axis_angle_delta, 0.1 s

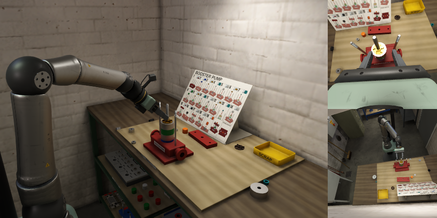R 529 164 201, 70 -3 -71, -5 -100 0, 56. Base. Camera 27 -688 597, 48 80 -35, 85 -52 -1

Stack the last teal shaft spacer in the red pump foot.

position: -0.9 -2.8 0.2; rotation: 0.00 0.11 -0.99 8.3; gripper: 3.7
base: 0.0 0.0 0.0
